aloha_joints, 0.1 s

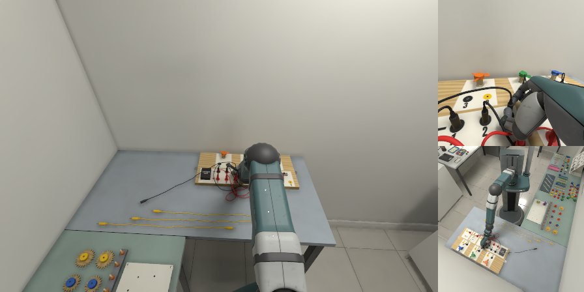R joints 23 69 82 -24 48, 733 -241 34, 53 26 -81, 52 -85 6, 1, tips 21 34 107, 19 57 107, 6 44 63. Torso joints 710. Base. Camera 19 142 873, 72 -29 -63, -37 -93 0
[0.393, 1.211, 1.423, -0.412, 0.833, 0.01, 0.021, 0.034, 0.107, 0.019, 0.057, 0.107, 0.006, 0.044, 0.063, 0.710, 0.000, 0.000, 0.000]

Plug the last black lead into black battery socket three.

[0.393, 1.217, 1.426, -0.420, 0.833, 0.00, 0.019, 0.045, 0.101, 0.020, 0.047, 0.103, 0.006, 0.044, 0.063, 0.710, 0.000, 0.000, 0.001]
